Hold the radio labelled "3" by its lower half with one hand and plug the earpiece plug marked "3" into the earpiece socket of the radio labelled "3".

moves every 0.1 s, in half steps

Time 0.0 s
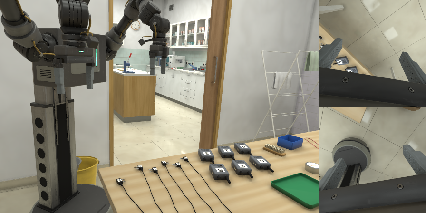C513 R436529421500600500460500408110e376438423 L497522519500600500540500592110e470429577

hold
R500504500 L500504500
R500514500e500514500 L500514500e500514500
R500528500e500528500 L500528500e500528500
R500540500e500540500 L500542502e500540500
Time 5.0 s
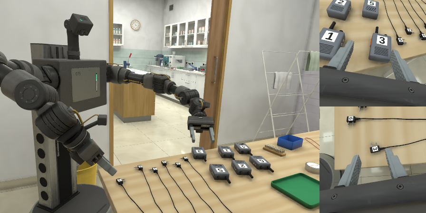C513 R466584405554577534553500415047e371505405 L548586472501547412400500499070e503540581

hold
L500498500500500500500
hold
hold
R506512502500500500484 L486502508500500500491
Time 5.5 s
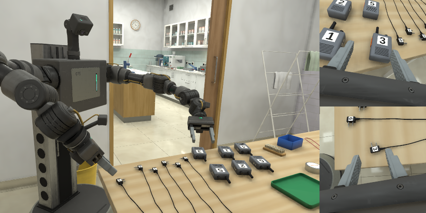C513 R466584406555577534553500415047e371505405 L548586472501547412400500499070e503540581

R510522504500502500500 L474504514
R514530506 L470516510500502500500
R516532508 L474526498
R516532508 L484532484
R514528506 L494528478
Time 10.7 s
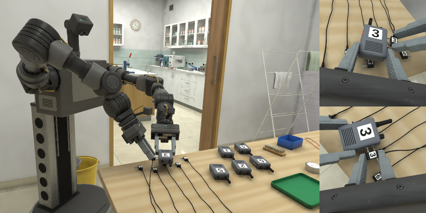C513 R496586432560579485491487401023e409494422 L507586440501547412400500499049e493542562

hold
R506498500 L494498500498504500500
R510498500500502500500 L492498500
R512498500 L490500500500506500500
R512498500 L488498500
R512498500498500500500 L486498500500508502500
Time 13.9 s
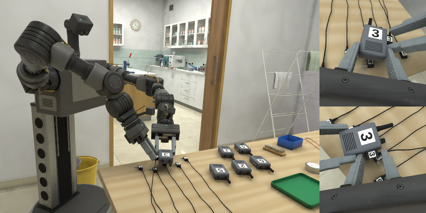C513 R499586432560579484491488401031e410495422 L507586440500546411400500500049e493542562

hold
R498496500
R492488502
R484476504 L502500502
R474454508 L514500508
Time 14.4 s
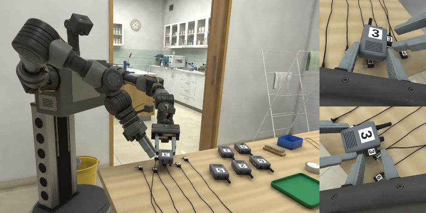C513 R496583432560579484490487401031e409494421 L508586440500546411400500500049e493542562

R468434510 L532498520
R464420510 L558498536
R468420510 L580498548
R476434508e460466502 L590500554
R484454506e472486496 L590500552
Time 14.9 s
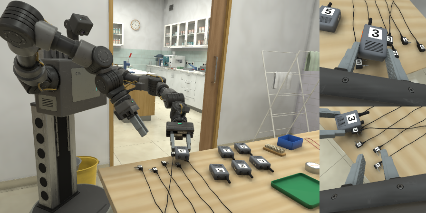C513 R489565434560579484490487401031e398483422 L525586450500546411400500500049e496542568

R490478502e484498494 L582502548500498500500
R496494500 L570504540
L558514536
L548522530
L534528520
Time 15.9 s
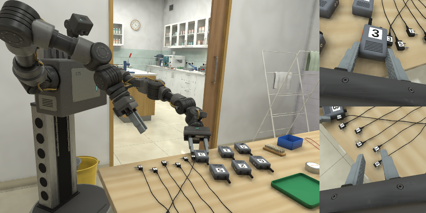C513 R488563434560579484490487401031e396483421 L543594461501546411400500499049e495547567

L500500500
L500500500
hold
hold
L500500500500500500512
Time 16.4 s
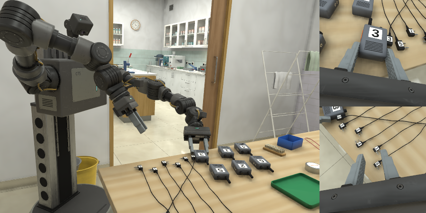C513 R488563434560579484490487401031e396483421 L543594461501546411400500499049e495547567

hold
hold
hold
L500496504
L500488512
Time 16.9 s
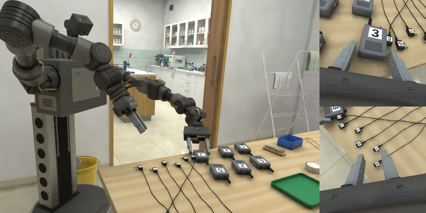C513 R488563434560579484490487401031e396483421 L543594461501546411400500499061e495547567

L500472524
L500454536
L500442542
L498436542
L498442536
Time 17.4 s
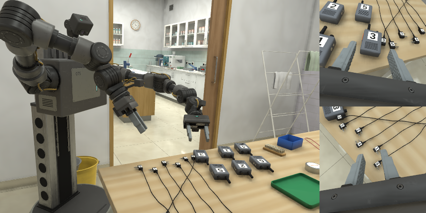C513 R488563435560579484491487401031e396483421 L543582470501546411400500498061e503539582

L500454528
L500472516
hold
hold
hold
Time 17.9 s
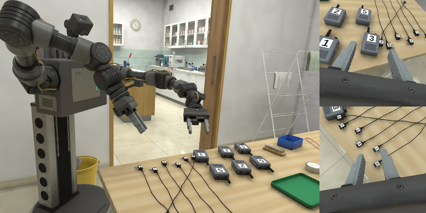C513 R488563434560579484490487401031e396483421 L543577473501546411400500499061e506535587

hold
hold
hold
hold
hold
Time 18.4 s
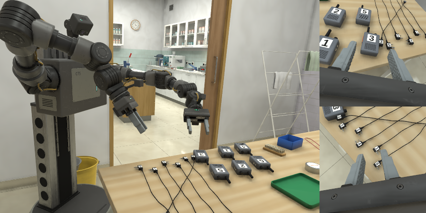C513 R488563434560579484490487401031e396483421 L543577473501546411400500499061e506535587

hold
hold
hold
hold
hold
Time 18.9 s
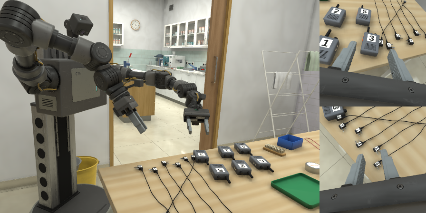C513 R488563434560579484490487401031e396483421 L543577473501546411400500499061e506535587

done
